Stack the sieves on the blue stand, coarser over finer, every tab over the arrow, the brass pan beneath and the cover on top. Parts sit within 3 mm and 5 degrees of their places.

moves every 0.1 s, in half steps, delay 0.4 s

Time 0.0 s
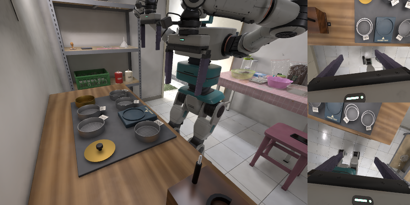C527 R497525474500600500437500577128e478470546 L529547371500600500436500577128e603491371

hold
B501500504
B505500515
B509500530
L501502496 B513501544
R501500496 L502502497 B517501555
B519501563
B521501568
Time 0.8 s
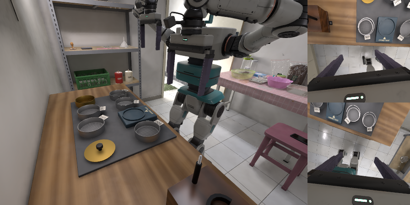C527 R497525469500600500433500574128e474470540 L533547367500600500433500574128e607491371

L502500501 B521501570
B521501569
B520501565
B517501557
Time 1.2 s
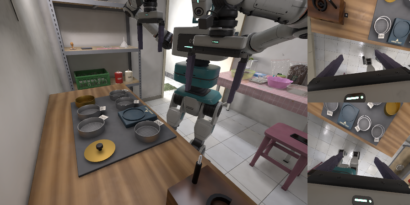C527 R498525446500600500420500561128e463470512 L553547353500600500420500560128e625491371

B514501546
L499498502 B510501534
B506500520
R498500503 L497500501
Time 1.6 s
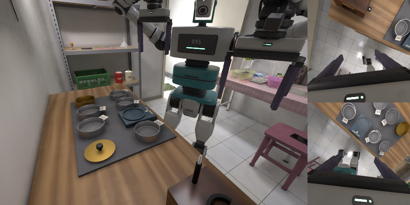C527 R503525426500600500411500545128e457469487 L574548344500600501411500545128e640492374

hold
L497498501
hold
hold
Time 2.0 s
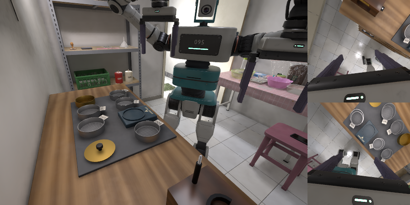C527 R507525416500600500407500537128e456470469 L585548341500600501407500537128e650491377

hold
hold
R482512502499500502488
R459524503497502501500
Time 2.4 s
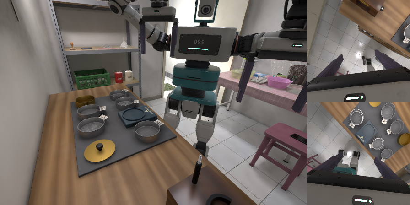C527 R507525416500600500407500537128e456470470 L584547341500600501407500537128e649491377

R436536505494504501500
R419546505495504504500
R413552506495504504500e462546552
R411552507493504503500
R411550507493502503500
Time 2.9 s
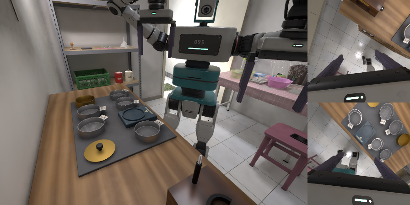C527 R503528417499600499407500538123e453472472 L584547341500600501407500537128e649491377

R412550508495504504500
R413550506494504505500
R412550505494504505500
R411550507494504505500
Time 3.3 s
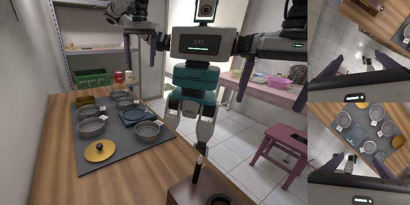C527 R481540418498600494409501541116e442487486 L584547341500600501407500537128e649491377

R411550507494504505500e494540547
R413550506492504504500
R413548506492504504500
R411550507495504504500
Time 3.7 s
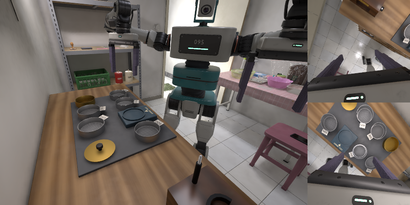C527 R462551419495599489410500543116e438499497 L584547341500600501407500537128e649491377

R411550507495504504500
R412550508494504505500
R412548508492504504500
R412548505492504504500
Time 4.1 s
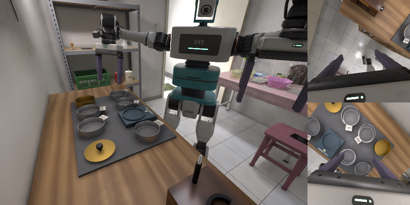C527 R442562421492598484411500546116e438508506 L584547341500600501407500537128e649491377

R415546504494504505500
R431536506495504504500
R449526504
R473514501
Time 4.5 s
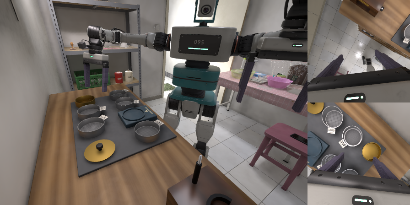C527 R425572422490598481412500548116e438512510 L584547341500600501407500537128e649491377

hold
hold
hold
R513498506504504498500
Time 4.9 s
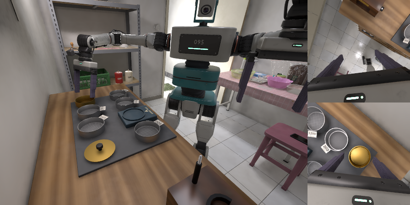C527 R409581423488597478413500550116e439514511 L584547341500600500407500537128e649491377

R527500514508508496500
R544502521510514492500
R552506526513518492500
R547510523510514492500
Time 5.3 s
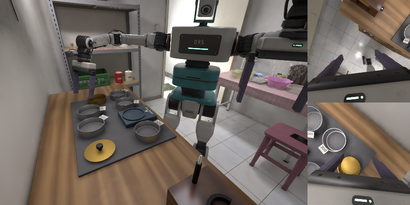C527 R409581424487597478414500550116e438514510 L584547341500600501407500537128e649491377

R535514517506508495500
R518528510
R506542502
R500540500501500498500
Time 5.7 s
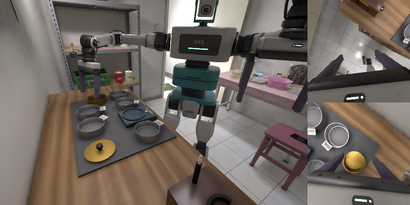C527 R418582428490599487419500559116e439514511 L584547341500600501407500537128e649491377

R500530500
R500514500
R500504500
hold
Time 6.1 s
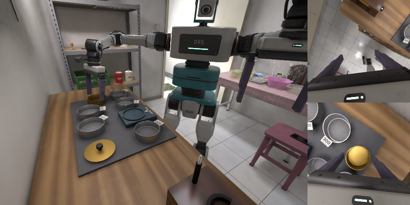C527 R422589430492599490421500561116e439515511 L584547341500600501407500537128e649491377

hold
R500500500500500500460
R500500500500500500460
R500500500500500500460
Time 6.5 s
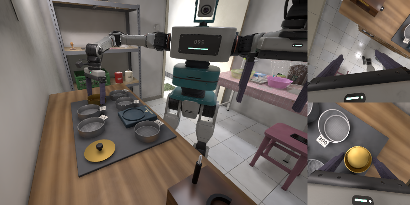C527 R422592430492599490421500561116e439515511 L584547341500600501407500537128e649491377

R500500500500500500460
R500500500500500500490
R500500500500500500490
R505490496500500500490
R513472492
R528452480
R547440467
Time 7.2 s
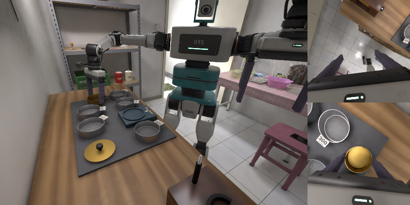C527 R422592430492599490421500561101e439515511 L584547341500600501407500537128e649491377

R564442457
R573456451e495462448
R578474447e495464443
R579486445e498468436
